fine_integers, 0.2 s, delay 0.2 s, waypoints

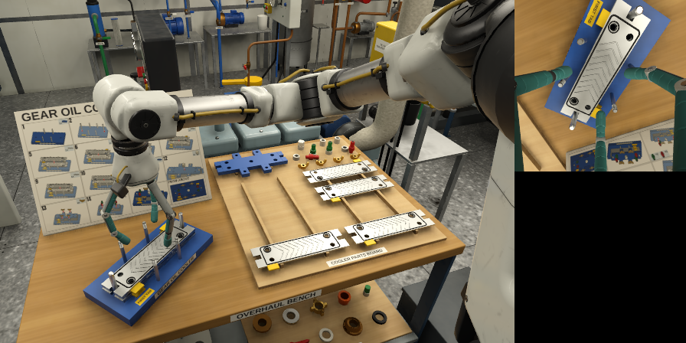R 531 -316 948, 1 1 -100, 90 -43 0, 80, tips 0 -51 199, 38 22 200, -37 23 199. Base. Camera 244 213 1483, 9 -82 -56, -99 -12 1
53092,-31601,94771,-26502,-16801,-197,7958,0,-5056,19946,3826,2232,19972,-3745,2253,19939,0,0,0

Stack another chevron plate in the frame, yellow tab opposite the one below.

41520,-35970,95771,-28409,-13346,-48,8639,0,-5042,19945,4268,2497,19969,-4262,2499,19937,-5,2,-2
